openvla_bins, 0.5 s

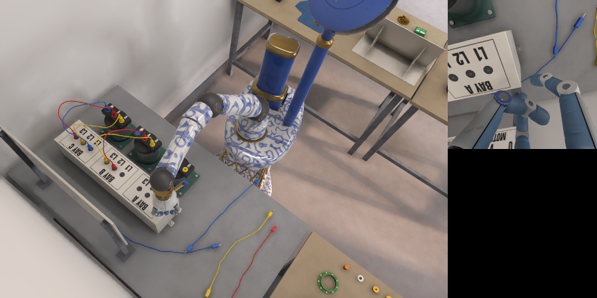R -219 230 1306, -8 52 85, 17 85 -50, 33, tips 0 28 102, 20 11 147, -20 11 147. Base. Camera 1488, 8 -48 -87

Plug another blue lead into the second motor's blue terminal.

141 150 128 159 88 75 58 128 128 128 128 128 128 128 128 128 128 128 128
